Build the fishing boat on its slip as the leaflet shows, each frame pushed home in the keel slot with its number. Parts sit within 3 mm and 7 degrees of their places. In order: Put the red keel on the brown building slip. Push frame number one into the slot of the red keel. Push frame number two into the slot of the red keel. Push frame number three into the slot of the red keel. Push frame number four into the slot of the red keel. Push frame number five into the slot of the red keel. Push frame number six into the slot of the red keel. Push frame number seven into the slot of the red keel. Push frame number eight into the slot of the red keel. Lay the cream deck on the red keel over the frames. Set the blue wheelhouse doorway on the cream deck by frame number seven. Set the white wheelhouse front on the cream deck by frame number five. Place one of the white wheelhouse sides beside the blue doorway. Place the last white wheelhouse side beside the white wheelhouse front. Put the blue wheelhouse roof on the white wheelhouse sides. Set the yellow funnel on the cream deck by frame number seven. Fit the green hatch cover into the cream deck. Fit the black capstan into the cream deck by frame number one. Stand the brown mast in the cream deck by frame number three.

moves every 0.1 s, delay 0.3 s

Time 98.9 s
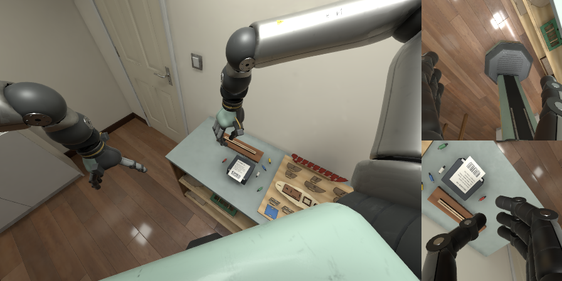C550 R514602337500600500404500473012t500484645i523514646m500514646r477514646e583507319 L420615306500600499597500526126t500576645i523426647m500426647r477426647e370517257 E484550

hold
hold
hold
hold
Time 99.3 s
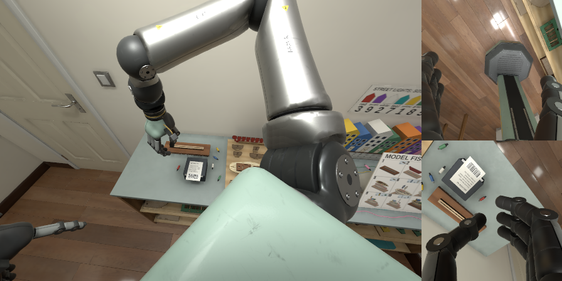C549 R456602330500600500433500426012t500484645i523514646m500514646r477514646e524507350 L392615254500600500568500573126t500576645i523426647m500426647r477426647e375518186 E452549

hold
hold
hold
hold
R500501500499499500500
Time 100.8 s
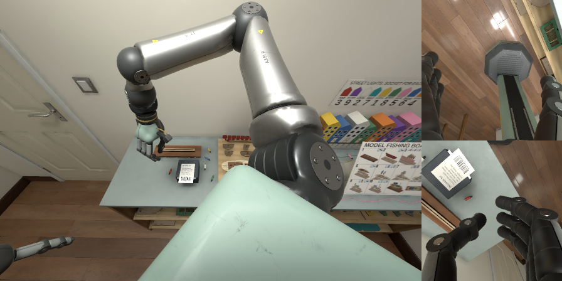C548 R447610330492599485450483415012t500484645i523514646m500514646r477514646e523522360 L391615248501600500564500577126t500576645i523426647m500426647r477426647e378518179 E449549

R519530534498494509500e536539505
R526532538499494509500e540534501
R535535541502495508500e542532496
R544536543504496506500e543527494
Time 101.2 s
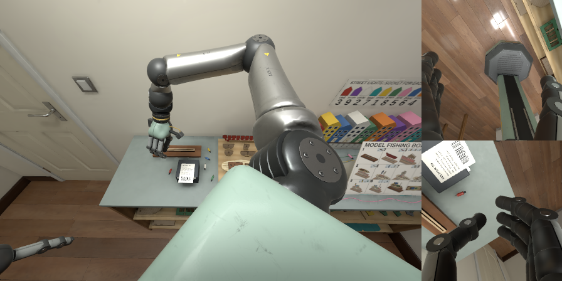C548 R448618338483596475462471412012t500484645i523514646m500514646r477514646e535538364 L391615248501600500564500577126t500576645i523426647m500426647r477426647e378518179 E449549

R554537544506496503500e542521489 Le499500502
R562535544508495501500e541515486
R569531542509495499500e540509483
R575527539510495497500e539504482
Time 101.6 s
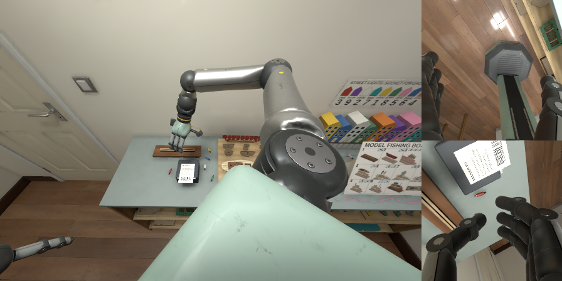C548 R463635358474593474474468409012t500484645i523514646m500514646r477514646e554552363 L391615248500600500564500577126t500576645i523426647m500426647r477426647e378518178 E449549

R578521535510495495500
R579516532510495494500
R578510528509494493500
R574504523508494491500
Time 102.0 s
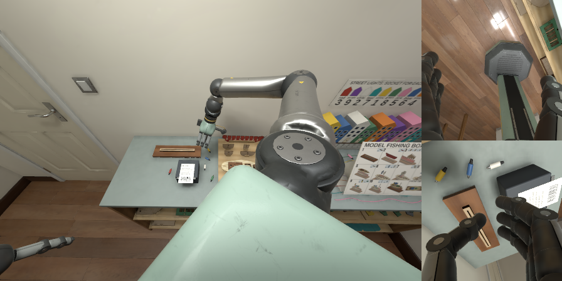C548 R492650377476596484481479404012t500484645i523514646m500514646r477514646e572556355 L391615248500600500564500577126t500576645i523426647m500426647r477426647e377518178 E449549

R566499519507495491500e518487487 Le500499502
R559496515507495492500
R551495511505495492500
R539493509504496494500
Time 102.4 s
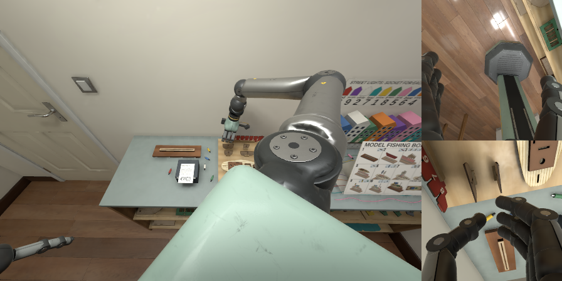C548 R526655390487599495488493401012t500484645i523514646m500514646r477514646e585553347 L390615248500600500564500577126t500576645i523426647m500426647r477426647e377518179 E449549

R527494506503497495500
R516496503
hold
hold
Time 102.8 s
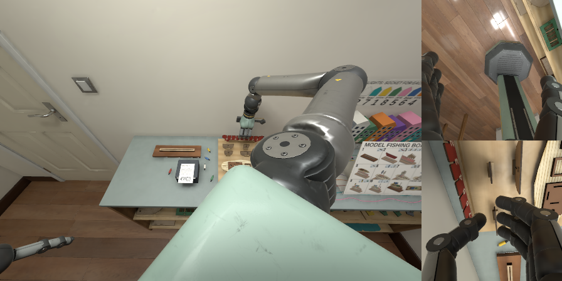C548 R548654396498600502495502400012t500484645i523514646m500514646r477514646e591548342 L390615248500600500564500577126t500576645i523426647m500426647r477426647e377518179 E449549

hold
hold
hold
R499498498
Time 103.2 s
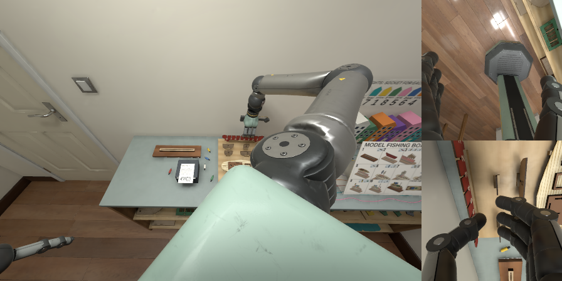C548 R553653397500600503496503400012t500484645i523514646m500514646r477514646e592547341 L390615248500600500564500577126t500576645i523426647m500426647r477426647e377518179 E449549

hold
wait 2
R500506506501500500500
R500514514
R500519520501500500500
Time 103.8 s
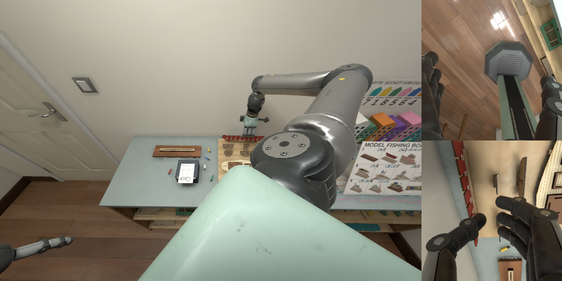C548 R552653397500600503496503400012t500484645i523514646m500514646r477514646e592547341 L390615248500600500564500577126t500576645i523426647m500426647r477426647e377518179 E449549

R500521523
R500522521502500500500
R501522517
R501521510
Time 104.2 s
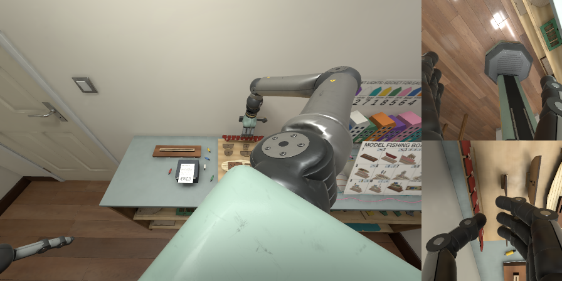C548 R552658403500600504496504400012t500484645i523514646m500514646r477514646e588550345 L390615248500600500564500577126t500576645i523426647m500426647r477426647e377518179 E449549

R500520503t500502500i500499500m500499500r500499500
R500517499t500505500i500495500m500495500r500495500
R500513498
R501507499t500505500i500495500m500495500r500495500
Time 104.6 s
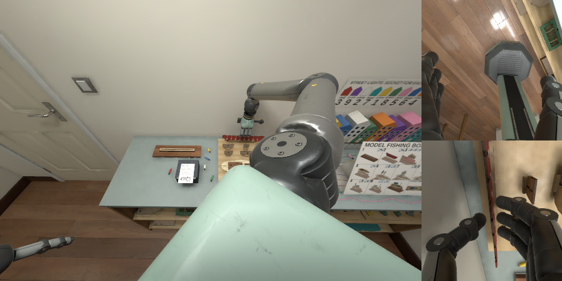C548 R552667410500600505496505400012t500484645i523514646m500514646r477514646e581556350 L390615248500600500564500577126t500576645i523426647m500426647r477426647e377518178 E449549

R501501499t500505500i500495500m500495500r500495500
Rt500505500i500495500m500495500r500495500
Rt500501500i500499500m500499500r500499500
Rt500506497i500498498m500498498r500498498
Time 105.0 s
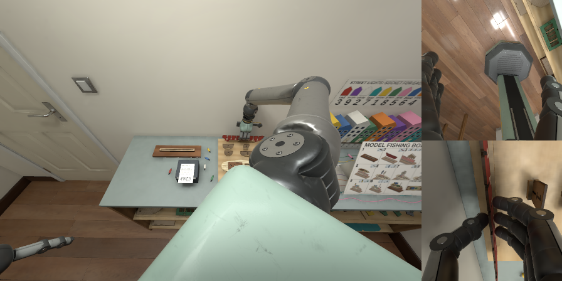C548 R553675411500600505496505400003t500488645i523510647m500510647r477510647e579559351 L390615248500600500564500577126t500576645i523426647m500426647r477426647e377518179 E449549

Rt500512494i500495497m500495497r500495497
Rt500515492i500493496m500493496r500493496
Rt500513493m500493497r500493497
R500497498t500513493i500493497r500492497
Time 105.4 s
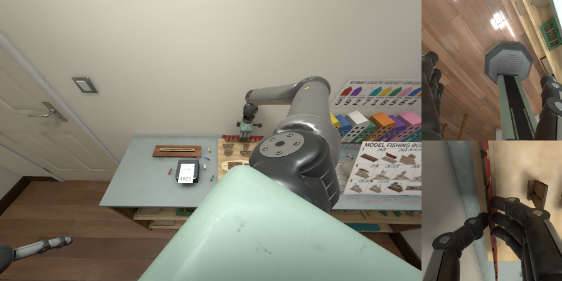C548 R553675411500600505496505400000t500490645i523508647m500508647r477508647e579559351 L390615248500600500564500577126t500576645i523426647m500426647r477426647e377518179 E449549

R500492498
R500486499t500513494m500493497
R501479499
R498474498
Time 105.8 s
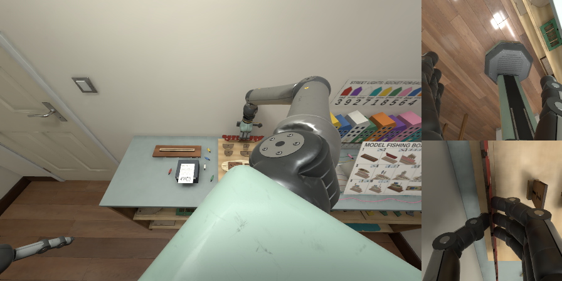C548 R552674411500600505496505400000t500491644i523507646m500507646r477507646e579559351 L390615248500600500564500577126t500576645i523426647m500426647r477426647e377518179 E449549

R488474496
R475479493499500500500
R463484490
R455488489498500500500
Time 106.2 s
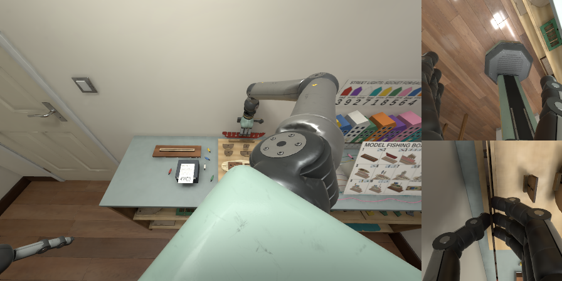C548 R551665411500600506496506400000t500491644i523507646m500507646r477507646e581556350 L390615248500600500564500577126t500576645i523426647m500426647r477426647e377518179 E449549

R451492489
R447494489498499500500
R447497488497499500500
R447498488497500500500
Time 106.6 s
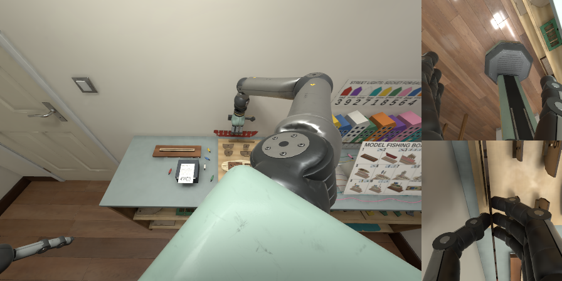C548 R535659407500600504496504400000t500491644i523507646m500507646r477507646e579556351 L390615248500600500564500577126t500576645i523426647m500426647r477426647e377518179 E449549

R447500489498500500500
R446501489498500500500
R447503488497500500500e456509512
R447503488497499500500e452500512
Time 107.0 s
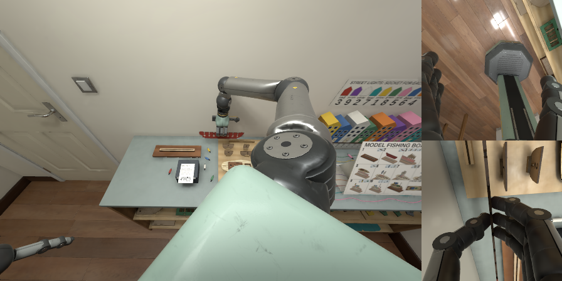C548 R512658403500600500497500400000t500491644i523507646m500507646r477507646e567562357 L390615248500600500564500577126t500576645i523426647m500426647r477426647e377518179 E449549

R447503489498499500500e450496510
R447503489498500500500e448494507
R448504488498500500500e446492504
R448504489498500500500e444492500
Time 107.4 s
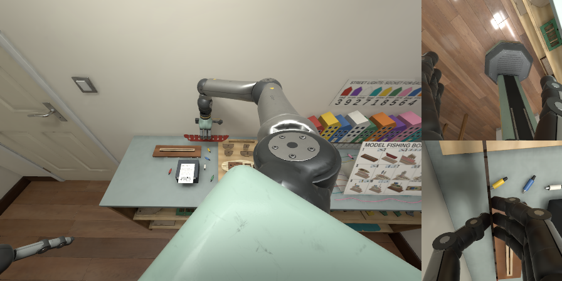C548 R488660398500600496498496400000t500491644i523507646m500507646r477507646e549566362 L391615248500600500564500577126t500576645i523426647m500426647r477426647e378518179 E449549

R448504489e444498496
R450504490499500501500e446502492
R455503490e449501489
R462502492499500500500e451503486
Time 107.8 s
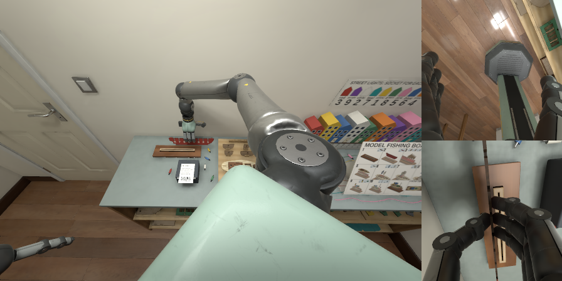C548 R465662394500600492497492400000t500491644i523507646m500507646r477507646e527562364 L391615247500600500564500577126t500576645i523426647m500426647r477426647e378517179 E449549

R474502493
R484501495
R494499498
hold
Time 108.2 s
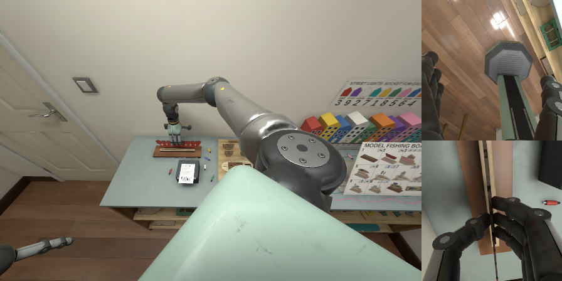C548 R447665390500600490498490401000t500491644i523507646m500507646r477507646e506563360 L391616247500600500564500577126t500576645i523426647m500426647r477426647e378517179 E449549

R502499499
hold
hold
hold
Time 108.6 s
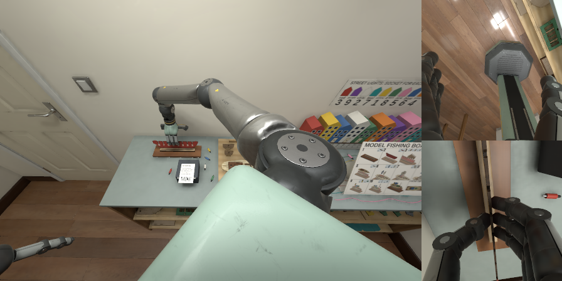C548 R444665390500600490498490400000t500491644i523507646m500507646r477507646e501564358 L391615247500600500564500577126t500576645i523426647m500426647r477426647e378518178 E449549

hold
R502499499
hold
hold
hold
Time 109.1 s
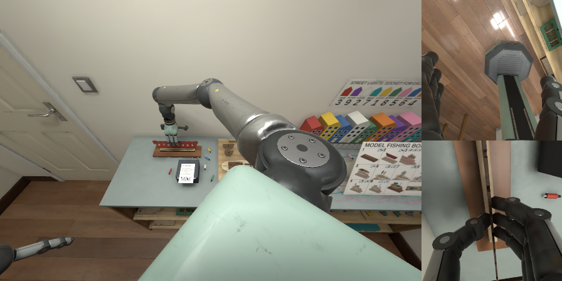C548 R444665390500600490498490400000t500491644i523507646m500507646r477507646e501564358 L391615247501600500564500577126t500576645i523426647m500426647r477426647e378518179 E449549

R502506497501499501500
R502512497
R502510498
R500504498
R501503498
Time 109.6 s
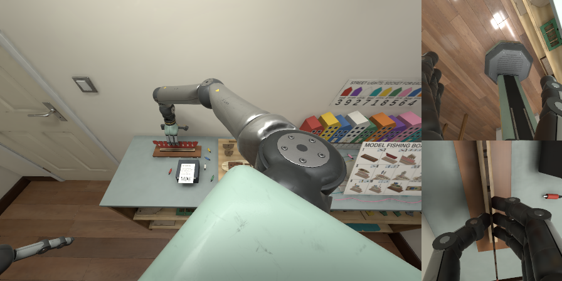C548 R444665390500600491498491400000t500491644i523507646m500507646r477507646e502564359 L391615247501600500564500577126t500576645i523426647m500426647r477426647e378518179 E449549

R501503499
hold
hold
hold
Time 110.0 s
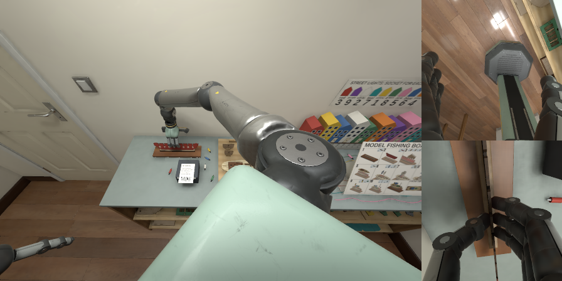C548 R444670389499600491499491400000t500491644i523507646m500507646r477507646e501566358 L391615247501600500564500577126t500576645i523426647m500426647r477426647e378518178 E449549

R500496498
R501492498
R501493499
hold
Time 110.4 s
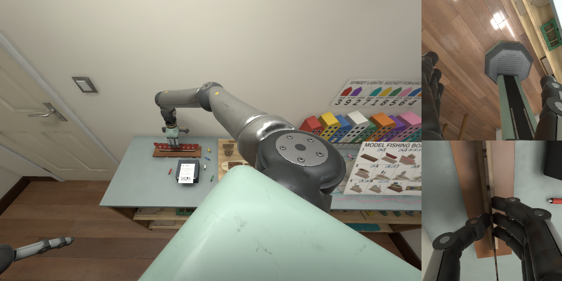C548 R444670390499600491499491400000t500491644i523507646m500507646r477507646e501567358 L391615247500600500564500577126t500576645i523426647m500426647r477426647e378518179 E449549

hold
hold
R501500498501500499500
R501500498502500498500
R501501498
